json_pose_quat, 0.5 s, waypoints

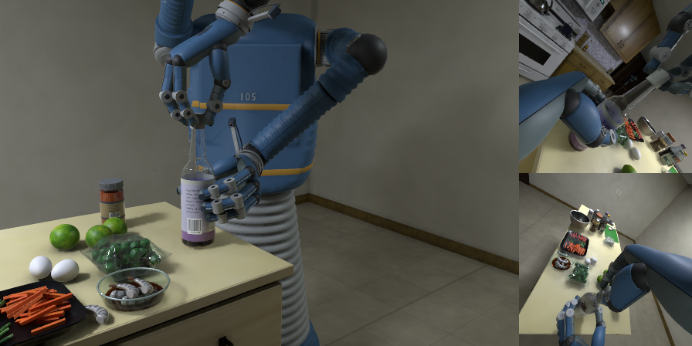R 768 -30 308, 0 -1 -100, 47 -88 1, 14, tips 33 55 196, 37 91 198, 7 100 200, -22 92 194. L 771 -34 125, 70 -69 -19, -70 -71 -1, 68, tips 28 -24 198, 37 -116 199, 7 -119 200, -22 -119 193. Camera 1937 237 489, -96 -11 -25, -11 99 0
{"right": {"position": [0.768, -0.030, 0.308], "rotation": [0.003, 0.971, 0.240, 0.000], "gripper": 0.014, "thumb": [0.033, 0.055, 0.196], "index": [0.037, 0.091, 0.198], "middle": [0.007, 0.100, 0.200], "ring": [-0.022, 0.092, 0.194]}, "left": {"position": [0.771, -0.034, 0.125], "rotation": [0.237, 0.712, -0.298, 0.591], "gripper": 0.068, "thumb": [0.028, -0.024, 0.198], "index": [0.037, -0.116, 0.199], "middle": [0.007, -0.119, 0.200], "ring": [-0.022, -0.119, 0.193]}}

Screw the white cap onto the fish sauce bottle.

{"right": {"position": [0.767, -0.030, 0.309], "rotation": [0.004, 0.970, 0.243, -0.001], "gripper": 0.000, "thumb": [0.022, 0.076, 0.188], "index": [0.036, 0.080, 0.194], "middle": [0.008, 0.084, 0.193], "ring": [-0.022, 0.093, 0.194]}, "left": {"position": [0.773, -0.034, 0.125], "rotation": [0.244, 0.713, -0.292, 0.589], "gripper": 0.053, "thumb": [0.034, -0.059, 0.192], "index": [0.037, -0.101, 0.196], "middle": [0.007, -0.110, 0.197], "ring": [-0.021, -0.115, 0.193]}}
